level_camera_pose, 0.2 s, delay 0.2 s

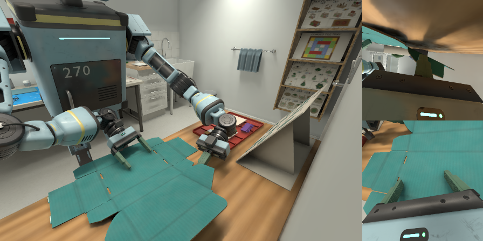R -163 424 512, 69 59 -42, -52 0 -85, 105. L 61 395 421, -58 41 -71, 75 -7 -66, 0. Base. Camera 442, 0 45 89, 100 -1 0
R459606378569559458448500415105 L515599355442541429575493434000 B500500500

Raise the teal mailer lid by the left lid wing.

R459608378568561459448501415105 L506584360428541444546468417000
